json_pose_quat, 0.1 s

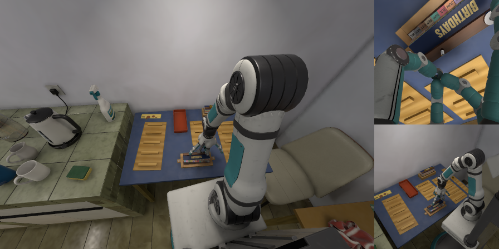R 392 -46 103, 0 -1 -100, 98 -19 0, 12, tips 0 -14 132, 96 -31 141, 8 11 132, -8 12 132, -96 -31 141. Base. Camera 15 168 844, 62 -16 -77, -24 -97 0
{"arm": {"position": [0.392, -0.046, 0.103], "rotation": [0.004, 0.772, 0.636, -0.001], "gripper": 0.012, "thumb": [0.000, -0.014, 0.132], "index": [0.096, -0.031, 0.141], "middle": [0.008, 0.011, 0.132], "ring": [-0.008, 0.012, 0.132], "little": [-0.096, -0.031, 0.141]}, "base": [0.000, 0.000, 0.000]}

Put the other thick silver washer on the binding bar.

{"arm": {"position": [0.388, -0.034, 0.095], "rotation": [0.001, 0.764, 0.646, -0.004], "gripper": 0.000, "thumb": [0.000, -0.012, 0.130], "middle": [0.007, 0.010, 0.131], "ring": [-0.007, 0.009, 0.131], "little": [-0.097, -0.031, 0.141]}}
